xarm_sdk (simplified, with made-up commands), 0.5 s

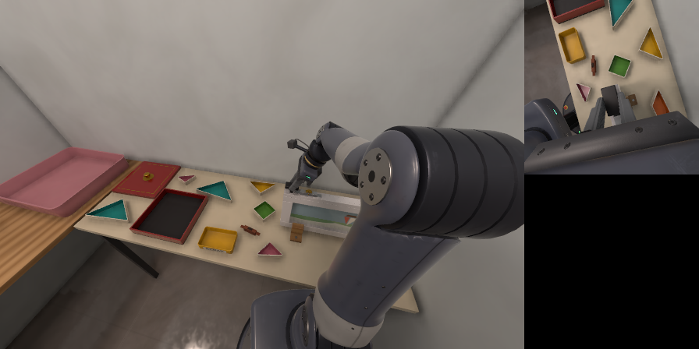R 459 13 278, 10 35 -93, 96 -27 0, 25. Head -3 43. Camera 23 149 742, 73 -4 -68, -5 -100 0
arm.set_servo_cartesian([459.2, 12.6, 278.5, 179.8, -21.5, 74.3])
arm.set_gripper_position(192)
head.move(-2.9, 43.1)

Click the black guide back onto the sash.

arm.set_servo_cartesian([459.0, 12.2, 266.9, 179.8, -21.5, 74.3])
arm.set_gripper_position(0)
